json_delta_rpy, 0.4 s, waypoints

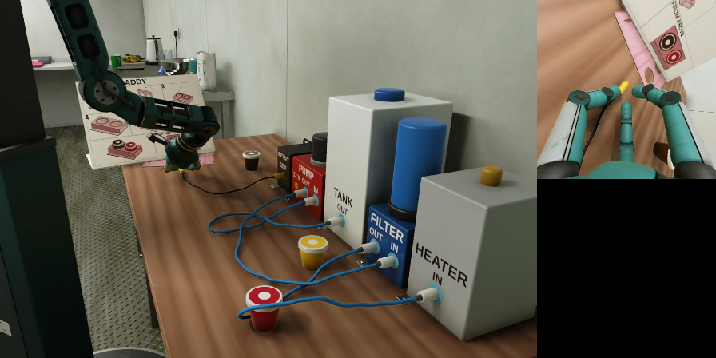R 424 -8 43, 61 54 -58, 79 -46 41, 21, tips 0 -19 152, 16 9 153, -16 9 152. Base. Camera -573 -801 450, 84 42 -35, 44 -90 0

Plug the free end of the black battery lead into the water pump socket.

{"arm": {"position": {"x": 8.9, "y": 4.1, "z": -26.7}, "rotation": {"roll": 0.0, "pitch": 0.0, "yaw": 1.3}, "thumb": {"thumb_x": 0.0, "thumb_y": 0.3, "thumb_z": 0.1}, "index": {"index_x": -0.1, "index_y": -0.2, "index_z": 0.3}, "middle": {"middle_x": 0.5, "middle_y": -0.3, "middle_z": 0.2}}, "base": {"forward": 0.2, "left": 0.0, "turn_left": 0.0}}
